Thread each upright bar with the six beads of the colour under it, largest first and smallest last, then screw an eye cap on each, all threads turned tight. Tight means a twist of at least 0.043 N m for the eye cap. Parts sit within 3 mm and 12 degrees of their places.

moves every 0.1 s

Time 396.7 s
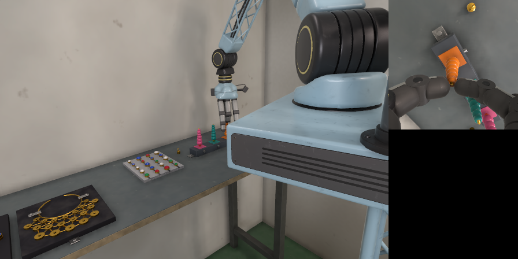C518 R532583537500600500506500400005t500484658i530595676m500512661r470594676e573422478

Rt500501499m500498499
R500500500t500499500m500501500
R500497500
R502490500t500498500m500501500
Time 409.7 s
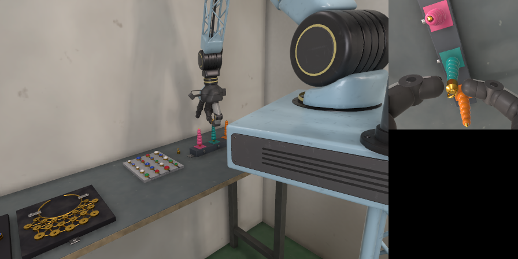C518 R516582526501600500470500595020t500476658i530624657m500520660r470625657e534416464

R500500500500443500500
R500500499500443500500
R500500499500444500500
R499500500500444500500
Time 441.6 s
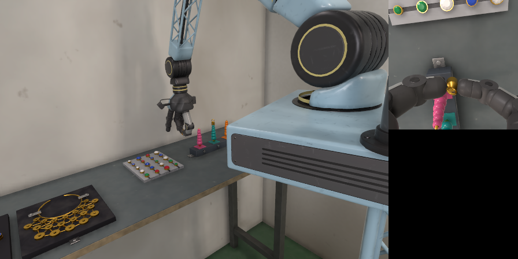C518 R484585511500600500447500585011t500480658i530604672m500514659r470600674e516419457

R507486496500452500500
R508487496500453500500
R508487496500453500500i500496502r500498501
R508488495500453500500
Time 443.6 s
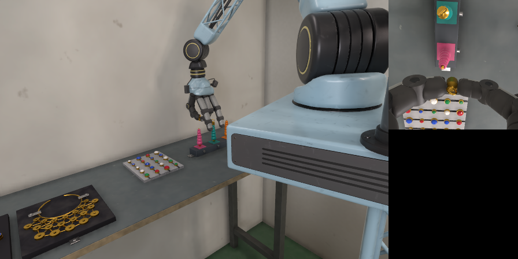C518 R503573510500600500566500424011t500480658i530597676m500514659r470598676e574418475

R497508510501468500500
R496505507500478500500
R497504504500486500500
R498502503500493500500
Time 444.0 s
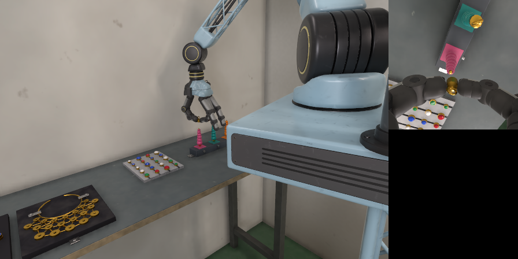C518 R501575513500600500584500446011t500480658i530597676m500514659r470598676e577424479

hold
hold
hold
R499508500
R498516500t500502499i500500499m500496498r500501499
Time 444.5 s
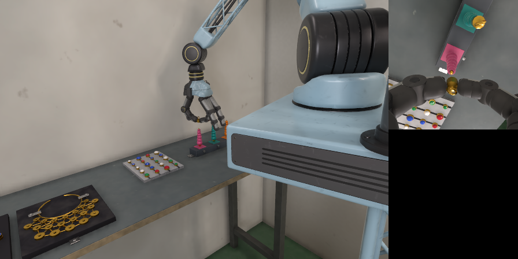C518 R501575513500600500585500447011t500480658i530597676m500514659r470598676e577425480

R499517500i500503498m500496499r500502498
R500511500i500506497m500497499r500505497
R500505499i500508496r500507496
R500504499t500501500i500507496r500507496
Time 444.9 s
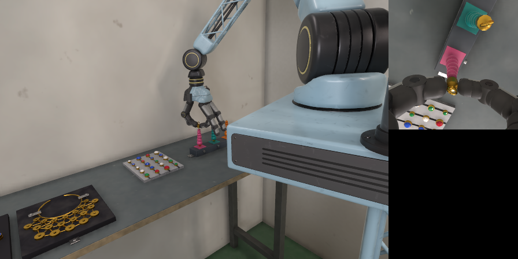C518 R501581513500600500585500447011t500480658i530602673m500515660r470601673e575428482

R500503500i500506496r500507496
R500503500i500505497
Ri500505497r500505497
Rm500497499
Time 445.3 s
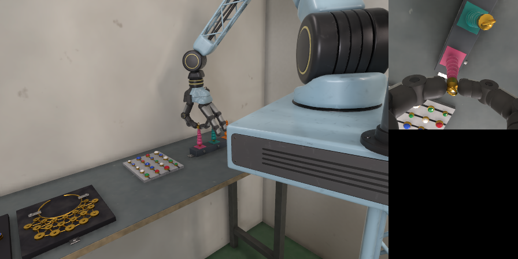C518 R501582513500600500585500447011t500480658i530608669m500515660r470608669e574428483

hold
Ri500502499r500502499
Ri500502499r500502499
R500501500500504500500
R500501500500511500500
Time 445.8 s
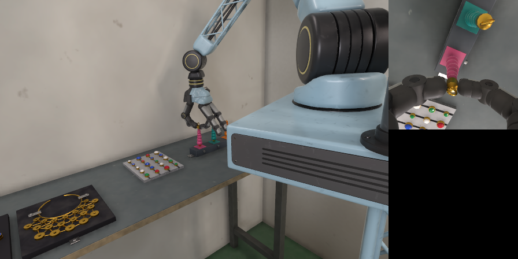C518 R501582513500600500583500444011t500480658i530612667m500515660r470612667e574428483

R500502500500524500500
R499502500500539500500
R499501500500549500500
R499500500500552500500
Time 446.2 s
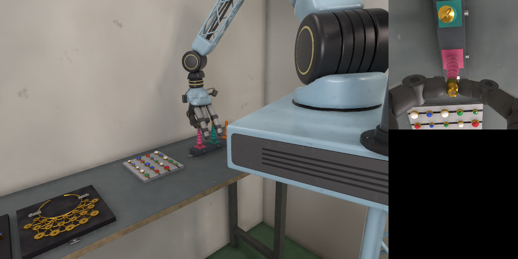C518 R500582513500600500550500413011t500480658i530612667m500515660r470612667e567424480

R499500500500552501500
R499500501500553500500
R499500501499554500500
R499500501499555500500
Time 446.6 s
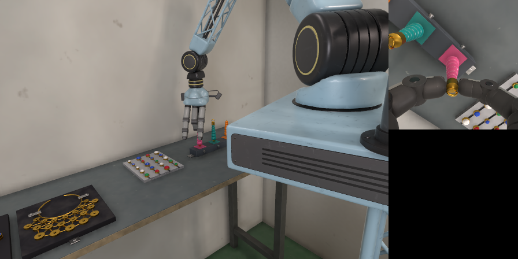C518 R500582513500600500469500405011t500480658i530612667m500515660r470612667e557419474

R500500501500556500500
R500500501500557500500
R500500501500557500500
R500500501499557500500
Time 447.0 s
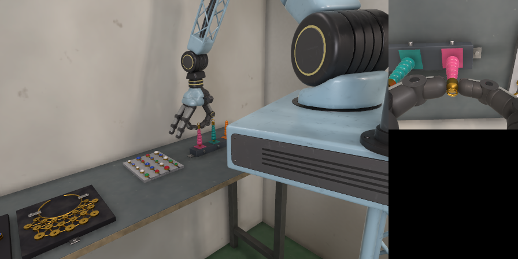C518 R500582513500600500415500447011t500480658i530612667m500515660r470612667e546416469

R500500501499557500500
R500500501499557500500m500497498
R501500500500556500500
R501500500500556500500
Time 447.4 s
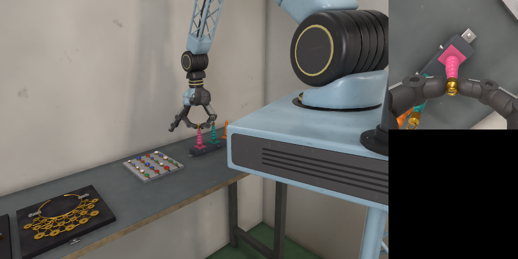C518 R500582514500600500406500533011t500480658i530612667m500515660r470612667e536414464

R501500499500556500500
R500500500499556500500
R500500500499556500500
R500500499500557500500
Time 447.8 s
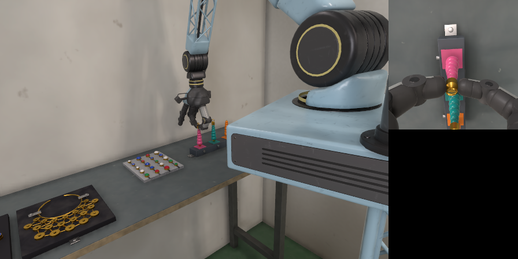C518 R500582514500600500458500591011t500480658i530612667m500515660r470612667e527414459

R500500499500557500500
R500500499500557500500
R501500500499557500500
R501500499500557500500
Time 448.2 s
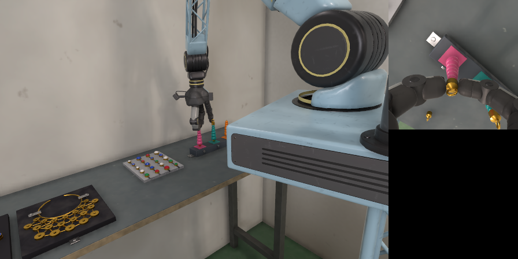C518 R501582514499600500526500596012t500480658i530612667m500515660r470612667e517415453

R500500499500556500500
R500500499500556500500
R500500499499556500500
R500500499499556500500
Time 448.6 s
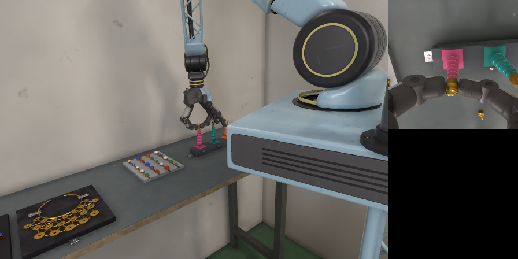C518 R501582513499600500592501540012t500480658i530612667m500515660r470612667e506417447

R500500499500555499500
R500500500500554499500
R499500499500554500500
R499500500500553500500
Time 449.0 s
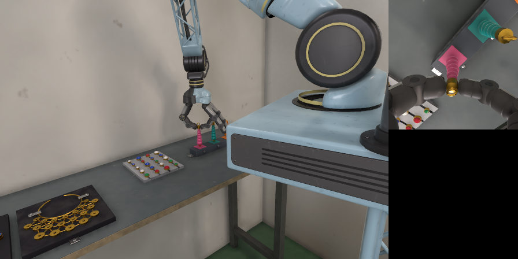C518 R501582513500600500594501466012t500480658i530612667m500515660r470612667e496422441

R500500500500552500500
R499500500500551500500
R500500500500551500500
R500500500499550500500
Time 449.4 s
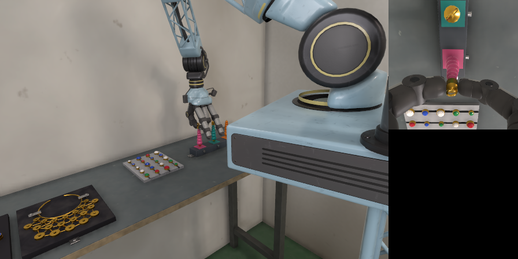C518 R500582513500600500548501412012t500480658i530612667m500515660r470612667e487427436

R499500500499549500500
R500501501500546500500
R500500500500530500500
R500500500500512500500
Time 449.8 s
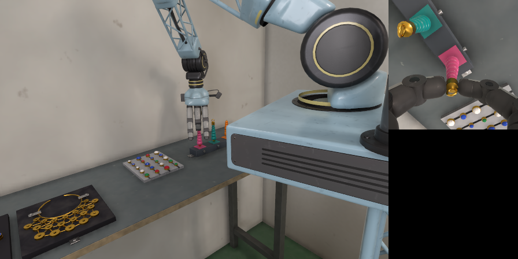C518 R500581513500600500498500400012t500480658i530612667m500515659r470612667e480433432

hold
R500500500500500500500
R500500500
hold
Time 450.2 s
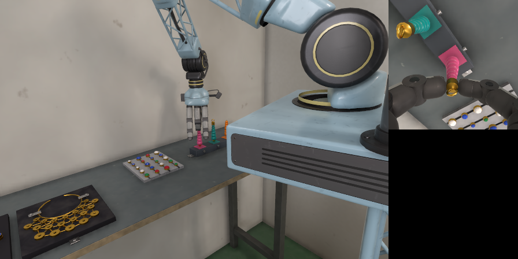C518 R500582513500600500497500400012t500480658i530612667m500515659r470612667e479433431

R500500500500498500500m500499500
R500500500500495500500t500499500m500499500
R500500500500484500500m500501500
R500500500500468500500
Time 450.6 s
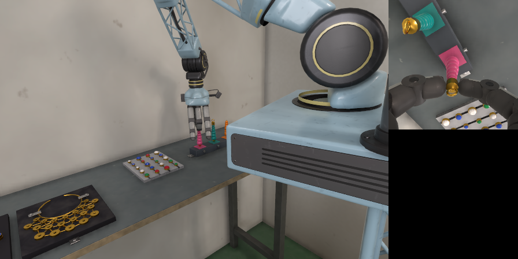C518 R500582513500600500506500400013t500479658i530612667m500515660r470612667e481432432

R500500500500456500500t500499500m500502500
R501500500500451500500t500498500
R501500500500450500500t500496500m500504500
R501500500501449500500t500498500m500503500
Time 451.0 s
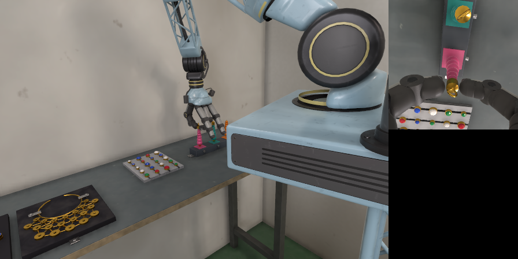C518 R500582513500600500572500430018t500477658i530612667m500518660r470612667e488426437

R500499500501448500500i500504497m500503500r500504497
R501499500500447500500i500508494r500508494
R500499500500447500500i500510492r500510492
R501500501500446500500i500509493r500509493
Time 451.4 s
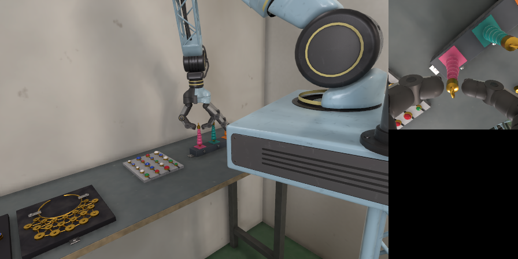C518 R500582513500600500600500497021t500476658i530620661m500520660r470620661e498421442

R500500500500445500500
R500500500500445500500i500503497r500503497
R500500500500444500500i500501499r500501499
R500499501500443500500i500501499
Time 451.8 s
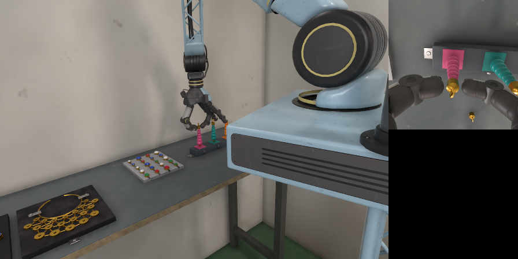C518 R501582513500600500573500569021t500476658i530622660m500520660r470624657e508417448

R500499501500443501500i500504496
R500499501500443501500
R500500500500443500500i500503497
R500500500501442500500i500504496
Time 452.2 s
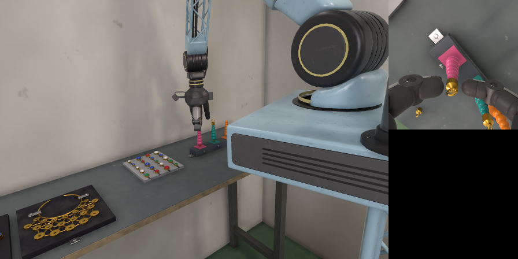C518 R500582514500600500501500600021t500476658i530622659m500520660r470625657e519415454

R499500500500442500500i500503497
R500500500500443500500i500504496
R500500500500443500500i500503497
R499500499500443500500i500503497
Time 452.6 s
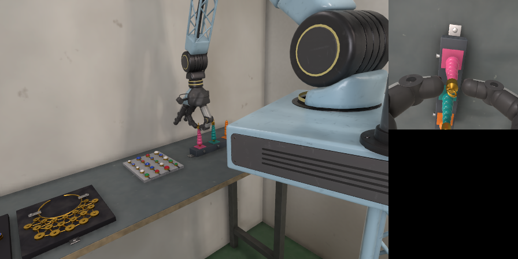C518 R500582514500600500428500570021t500476658i530622660m500520660r470625657e529414460

R500499500500443500500
R500500500500443500500
R500500500500443500500
R500500499500443500500
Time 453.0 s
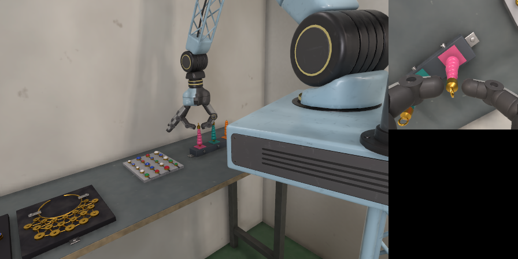C518 R500582514500600500400500496021t500476658i530621660m500520660r470625657e539415465

R500500499500443500500i500503497
R500500499500443500500
R500500499500443500500
R500500499500443500500i500503497
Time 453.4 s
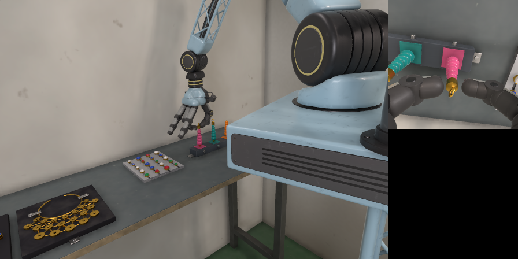C518 R500582513500600500433500426021t500476658i530620661m500520660r470625657e549417470

R500500499500443501500
R501501499500443500500
R501500500501444500500i500503497
R500500500501445500500
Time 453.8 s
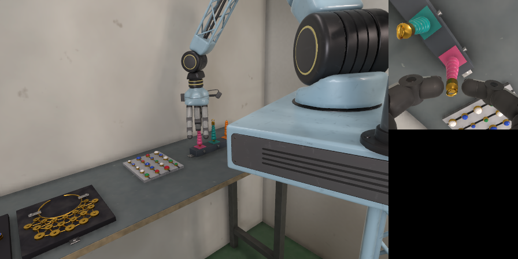C518 R500582513500600500506500400021t500476658i530618662m500520660r470625657e560421476

R500500500500447500500i500503497
R501500500500448500500i500503497
R501500500500449500500i500503497
R501500500500451500500
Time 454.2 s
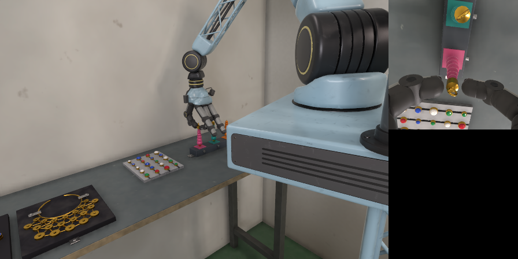C518 R500582513500600500571500430021t500476658i530616665m500520660r470625657e570426481

R501500500500466500500i500505496
R500500500500485500500i500506495
R499500499500497500500
Ri500505496
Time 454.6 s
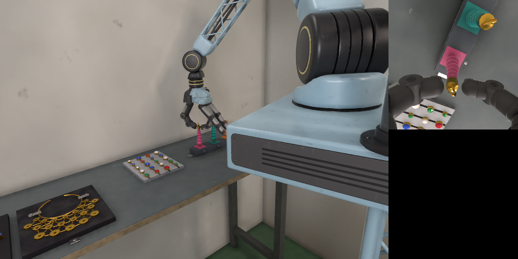C518 R500582513500600500585500448021t500476658i530618663m500520660r470625657e574428483

Ri500505496
Rt500503500i500506495m500497500
R500501500500502501500t500505500m500495500
R500501500500504501500t500505500
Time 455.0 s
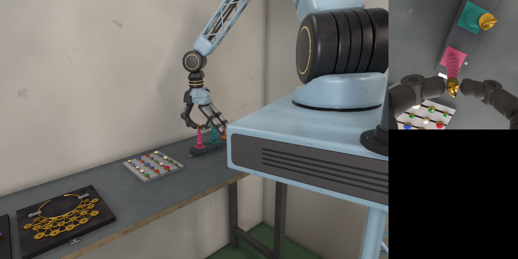C518 R500582513499600500584500446015t500479658i530624658m500517660r470625657e574428483

R500501500500504500500t500505500m500495500
R500500500500504500500t500499500m500495500
R500500500500504500500t500499499m500499499
R500500500500506500500t500500498i500498502m500498498r500496504
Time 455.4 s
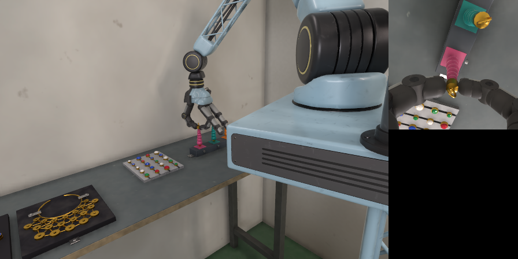C518 R501582513499600500581500441013t500479658i530625657m500515660r470625657e573428482

R499500500500510500500i500496504r500493506
R499500500500519500500t500503499i500495504m500497499
R500500499500533500500i500495504r500496503
R499500500500545500500i500496503r500496503
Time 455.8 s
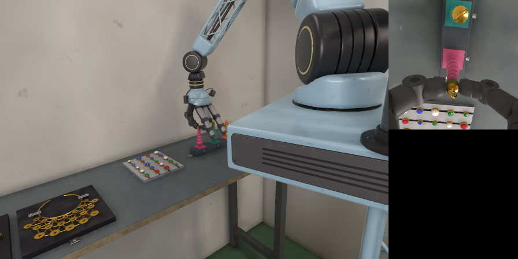C518 R500582513499600500556500417011t500480658i530619662m500515660r470618663e569426481

R499500500499552500500i500495504r500496503
R499500500499554500500i500495504r500496503
R499500500499554500500r500497502
R499499500500554500500
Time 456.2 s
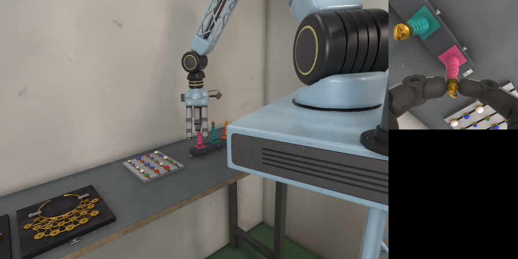C518 R500582513499600500485500401011t500480658i530614666m500515660r470613666e559421476

R499500500500555500500
R499500500500556500500
R500500501499556500500
R500500501499556500500
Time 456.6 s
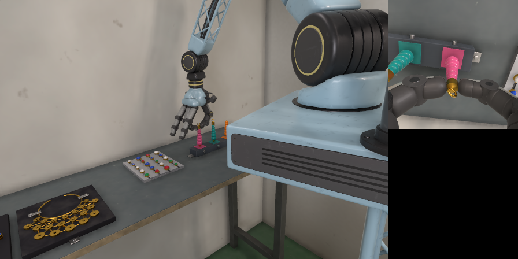C518 R500582513499600500420499441011t500480658i530614666m500515660r470613666e549417470

R500500500499556500500
R500500500500556500500
R500500500500556500500
R500500500499557500500
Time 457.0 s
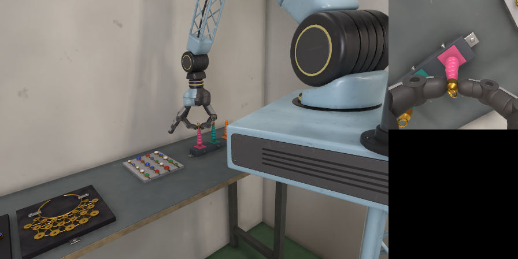C518 R500582514499600500401499515011t500480658i530614666m500515660r470613666e539415465

R500500500499557500500
R501500500499556500500
R500500500500556500500
R500500500500556499500
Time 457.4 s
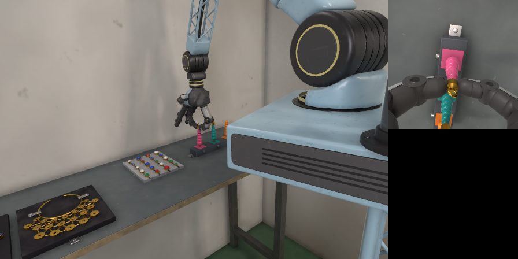C518 R500582514499600500442499581011t500480658i530614666m500515660r470613666e529414460

R500500500499556499500
R500500500499556500500
R501500500500557500500
R501500499500557500500
